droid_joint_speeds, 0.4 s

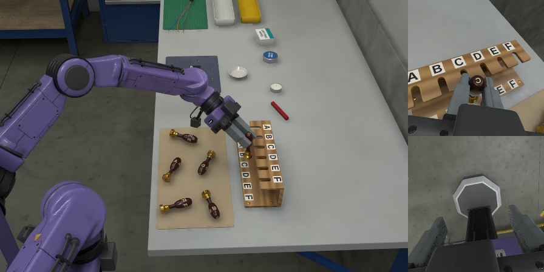R joints 144 27 76 104 102 112 -145, 357 -42 1109, 0 0 -100, 0 -100 0, 94. L joints 136 42 -7 66 56 -55 -83, 665 488 955, 71 -43 -56, -52 -86 0, 22. Torso joints 655. Base. Camera 536 -476 1867, 1 73 -68, 100 -1 0

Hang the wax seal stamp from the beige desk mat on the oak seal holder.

[0.00, 0.00, 0.00, 0.00, 0.00, 0.00, 0.00, 0.00, -0.14, -0.09, 0.06, -0.14, 0.02, 0.09, 0.11, 1.00, 0.000, 0.000, 0.000, 0.000]
